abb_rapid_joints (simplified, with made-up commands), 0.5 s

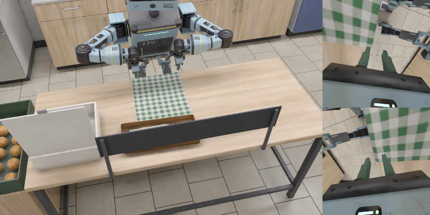R joints 122 51 -97 139 99 -85 -1, 302 -183 48, -21 2 -98, 98 -3 -21, 32. L joints 118 36 -93 135 98 -87 8, 293 118 49, -21 1 -98, -98 2 21, 32. Torso joints 363. Base. Camera 1953 -321 1386, -69 13 -71, 22 98 -3
T_ROB_R: MoveAbsJ [121.8,50.9,-96.9,138.8,98.5,-85.0,-1.0], v10, fine, tool0;
T_ROB_R: g_MoveTo 31.6;
T_ROB_L: MoveAbsJ [118.4,35.9,-92.9,135.4,98.3,-87.0,7.6], v10, fine, tool0;
T_ROB_L: g_MoveTo 32.4;
Set_torso [362.8];
Set_base [0.0,0.0,0.0];

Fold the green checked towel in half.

T_ROB_R: MoveAbsJ [122.1,50.9,-96.6,139.0,98.9,-85.1,-0.8], v10, fine, tool0;
T_ROB_R: g_MoveTo 47.6;
T_ROB_L: MoveAbsJ [118.6,35.9,-92.7,135.4,98.7,-87.1,7.6], v10, fine, tool0;
T_ROB_L: g_MoveTo 48.4;
Set_base [0.0,0.1,0.0];
